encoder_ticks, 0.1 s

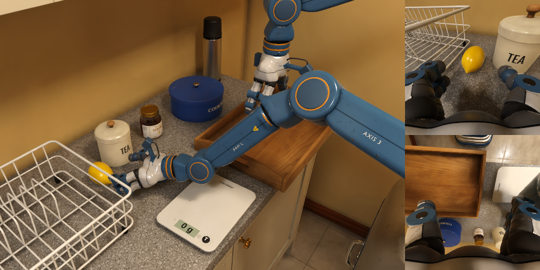R joints -23 38 7 81 -23 72 -52, 492 7 246, 0 0 -100, 0 100 0, 115, tips 0 -72 116, 15 70 117, -15 70 117. L joints -23 83 -56 78 31 -32 108, 745 283 62, 88 39 -26, 40 -92 0, 80, tips 0 52 116, 15 -50 117, -15 -50 117. Torso joints 247. Camera 175 683 655, 50 -64 -59, -79 -61 -1
1786,2484,2123,2973,1789,2867,1455,115,0,-72,116,15,70,117,-15,70,117,1786,2997,1412,2932,2405,1687,3271,80,0,52,116,15,-50,117,-15,-50,117,247

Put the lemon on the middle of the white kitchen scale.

1786,2485,2123,2972,1789,2867,1455,115,0,-72,116,15,70,117,-15,70,117,1801,3007,1410,2902,2411,1700,3264,71,0,47,116,15,-45,117,-15,-45,117,247
